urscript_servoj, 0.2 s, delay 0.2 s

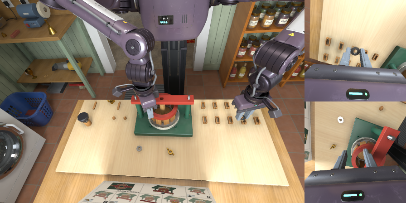R joints 120 23 -124 103 -64 23 55, 473 -100 197, -1 0 -100, -93 -37 1, 44. L joints 105 54 -116 106 -74 4 -25, 460 269 134, 0 0 -100, 25 -97 0, 25. Torso joints 772. Base. Camera 832 -1 728, -60 -13 -79, -7 99 -11
servoj([2.1003, 0.4038, -2.1573, 1.8004, -1.1149, 0.3931, 0.9595]) # right
rq_move(153) # right
servoj([1.8397, 0.9497, -2.0308, 1.8551, -1.2955, 0.0735, -0.4349]) # left
rq_move(198) # left
set_torso([0.772])
set_base([0.000, 0.000, 0.0000])

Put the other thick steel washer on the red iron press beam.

servoj([1.8768, 0.3983, -2.2178, 1.4826, -1.0674, 0.3195, 0.2755]) # right
servoj([2.0332, 0.6797, -2.0490, 1.9715, -1.2704, 0.2531, -0.0708]) # left
rq_move(255) # left
set_base([0.000, 0.000, 0.0002])
